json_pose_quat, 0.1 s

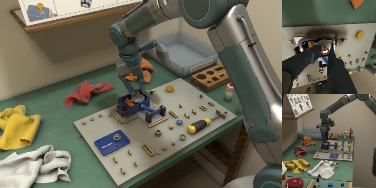R 613 -98 106, -10 -21 -97, -44 -87 23, 22. Base. Camera 13 436 695, 59 -53 -60, -66 -75 0
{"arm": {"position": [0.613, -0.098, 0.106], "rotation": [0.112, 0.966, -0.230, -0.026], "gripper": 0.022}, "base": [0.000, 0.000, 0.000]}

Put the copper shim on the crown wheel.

{"arm": {"position": [0.614, -0.098, 0.102], "rotation": [0.108, 0.967, -0.230, -0.025], "gripper": 0.021}}
